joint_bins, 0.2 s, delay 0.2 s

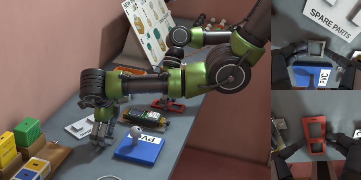R joints -27 3 87 37 -74 111, 438 32 8, -1 0 -100, 0 -100 0, 49, tips 0 -34 130, 12 33 131, -12 33 131. L joints 17 19 66 38 -97 74, 556 292 4, 0 0 -100, 0 -100 0, 40, tips 0 29 130, 12 -28 131, -12 -28 131. Torso joints 778. Camera 157 1151 712, 30 -82 -49, -94 -35 2

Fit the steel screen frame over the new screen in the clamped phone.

128 128 128 128 128 128 63 128 137 127 128 118 127 128 118 127 128 128 128 128 128 128 43 128 118 128 128 138 128 128 138 128 128
